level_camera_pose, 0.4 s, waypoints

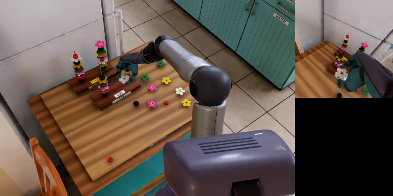R -70 923 771, -26 93 -27, -77 -3 64, 22, tips 15 20 124, 15 70 125, 7 44 67, -10 41 59, -22 41 53. Base. Camera 1141, 2 81 59, 100 -2 0
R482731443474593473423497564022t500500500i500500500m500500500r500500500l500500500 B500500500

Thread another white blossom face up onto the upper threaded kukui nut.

R460717452473593473424496564007t500505499i500495499r500500501l500500501
